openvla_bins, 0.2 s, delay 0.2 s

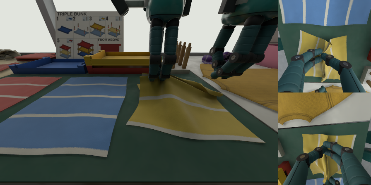R 182 -47 209, 0 85 53, -3 53 -85, 0, tips 0 -1 143, 12 4 145, -12 4 145. L 40 -45 211, 0 85 52, 4 -52 85, 0, tips 0 -2 142, 12 -14 145, -12 -13 144. Base. Head 0 32. Camera 143, 0 -85 -53

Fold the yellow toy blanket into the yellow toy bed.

128 128 128 128 128 128 36 128 113 130 128 140 129 128 142 129 128 128 128 128 128 128 0 128 128 128 128 128 128 128 128 128 128 128 128 128 128
